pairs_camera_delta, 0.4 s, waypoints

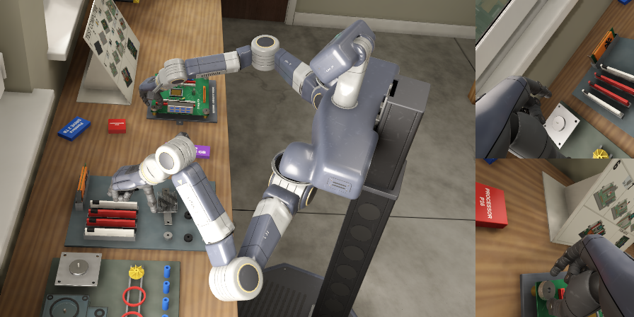R -299 -186 2058, 1 62 78, -84 -42 34, 17, tips 4 24 124, 15 67 126, 6 43 74, -10 40 66, -21 39 60. L -256 102 1422, -12 75 66, 93 32 -19, 72, tips 15 13 123, 15 -106 123, 6 -43 74, -10 -40 66, -21 -39 59. Base. Camera 1293, 11 -74 -66

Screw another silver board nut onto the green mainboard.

R: position x=+9 y=+3 z=-2 rotation rx=-0.2 ry=-0.2 rz=+0.2 grip=-5 thumb thumb_x=+15 thumb_y=+4 thumb_z=+1 index index_x=+0 index_y=+0 index_z=+0 middle middle_x=+0 middle_y=+0 middle_z=+0 ring ring_x=+0 ring_y=+0 ring_z=+0 little little_x=+0 little_y=+1 little_z=+0 | L: position x=+0 y=+1 z=-1 rotation rx=+0.1 ry=+0.0 rz=+0.0 grip=+1 thumb thumb_x=+0 thumb_y=+0 thumb_z=+0 index index_x=+0 index_y=-1 index_z=+0 middle middle_x=+0 middle_y=+0 middle_z=+0 ring ring_x=+0 ring_y=+0 ring_z=+0 little little_x=+1 little_y=+0 little_z=-1 | base forward=+0 left=+0 turn_left=+0.2
